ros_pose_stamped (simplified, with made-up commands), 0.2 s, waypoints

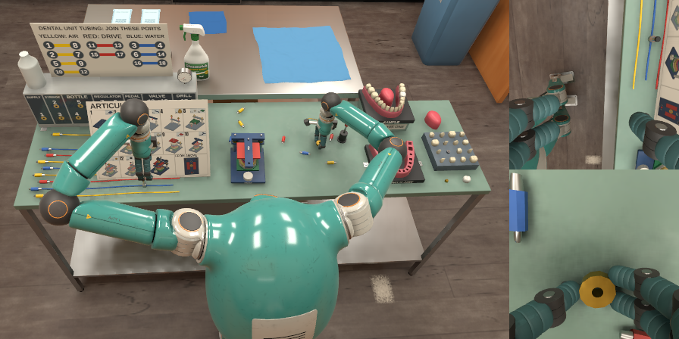R 546 -326 17, 0 -1 -100, 98 -17 0, 21, tips 0 -19 145, 12 19 146, -12 20 147. L 286 334 309, 0 0 -100, 99 -13 0, 53, tips 0 36 145, 12 -34 147, -12 -35 147. Base. Camera -533 209 1387, 57 -15 -81, -17 -98 6
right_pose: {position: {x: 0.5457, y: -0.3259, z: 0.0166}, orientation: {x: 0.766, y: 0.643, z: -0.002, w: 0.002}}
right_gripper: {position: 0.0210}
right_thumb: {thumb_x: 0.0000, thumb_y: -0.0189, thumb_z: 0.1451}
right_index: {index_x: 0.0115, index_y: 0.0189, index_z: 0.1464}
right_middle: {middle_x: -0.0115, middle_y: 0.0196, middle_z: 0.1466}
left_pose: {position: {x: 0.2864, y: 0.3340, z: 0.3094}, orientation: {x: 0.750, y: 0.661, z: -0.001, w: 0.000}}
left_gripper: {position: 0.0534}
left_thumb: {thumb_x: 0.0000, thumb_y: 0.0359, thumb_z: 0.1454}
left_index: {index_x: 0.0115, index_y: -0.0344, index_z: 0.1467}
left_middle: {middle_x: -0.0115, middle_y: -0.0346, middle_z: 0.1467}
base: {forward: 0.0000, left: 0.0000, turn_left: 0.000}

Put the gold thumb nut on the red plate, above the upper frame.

right_pose: {position: {x: 0.5456, y: -0.3261, z: 0.0167}, orientation: {x: 0.766, y: 0.643, z: -0.003, w: 0.002}}
right_gripper: {position: 0.0033}
right_thumb: {thumb_x: 0.0000, thumb_y: -0.0039, thumb_z: 0.1394}
right_index: {index_x: 0.0115, index_y: 0.0065, index_z: 0.1425}
right_middle: {middle_x: -0.0115, middle_y: 0.0067, middle_z: 0.1426}
left_pose: {position: {x: 0.2865, y: 0.3339, z: 0.3096}, orientation: {x: 0.750, y: 0.661, z: -0.001, w: 0.000}}
left_thumb: {thumb_x: 0.0000, thumb_y: 0.0362, thumb_z: 0.1454}
left_index: {index_x: 0.0115, index_y: -0.0347, index_z: 0.1467}
left_middle: {middle_x: -0.0115, middle_y: -0.0346, middle_z: 0.1469}
base: {forward: 0.0002, left: 0.0002, turn_left: 0.000}
